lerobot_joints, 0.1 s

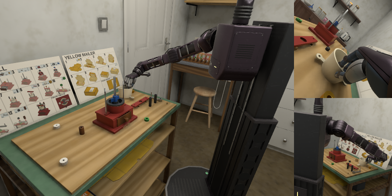R joints 46 48 -57 36 147 -70 -109, 533 -324 64, 25 41 -88, 43 77 48, 0, tips 16 30 104, 23 42 105, 3 42 104, -10 47 101, -24 45 93. Torso joints 721. Base. Camera 423 780 523, -1 -90 -43, -100 -1 5
{"j1.pos": 46.0, "j2.pos": 48.2, "j3.pos": -57.2, "j4.pos": 35.6, "j5.pos": 146.8, "j6.pos": -69.7, "j7.pos": -109.1, "grip.pos": 0, "thumb_x.pos": 15.7, "thumb_y.pos": 30.1, "thumb_z.pos": 104.3, "index_x.pos": 23.1, "index_y.pos": 42.1, "index_z.pos": 105.1, "middle_x.pos": 3.3, "middle_y.pos": 41.8, "middle_z.pos": 104.1, "ring_x.pos": -10.3, "ring_y.pos": 47.0, "ring_z.pos": 101.3, "little_x.pos": -24.3, "little_y.pos": 45.4, "little_z.pos": 93.2, "t1.pos": 720.5, "forward.pos": 0.0, "left.pos": 0.0, "turn_left.pos": 0.0}

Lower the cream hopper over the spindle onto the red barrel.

{"j1.pos": 46.0, "j2.pos": 48.6, "j3.pos": -57.6, "j4.pos": 36.6, "j5.pos": 146.4, "j6.pos": -69.8, "j7.pos": -107.6, "grip.pos": 0, "thumb_x.pos": 13.7, "thumb_y.pos": 52.1, "thumb_z.pos": 95.3, "index_x.pos": 16.9, "index_y.pos": 30.5, "index_z.pos": 99.4, "middle_x.pos": 3.5, "middle_y.pos": 39.3, "middle_z.pos": 102.6, "ring_x.pos": -10.3, "ring_y.pos": 46.5, "ring_z.pos": 101.1, "little_x.pos": -21.6, "little_y.pos": 41.1, "little_z.pos": 92.0, "t1.pos": 720.2, "forward.pos": 0.1, "left.pos": 0.3, "turn_left.pos": 0.0}
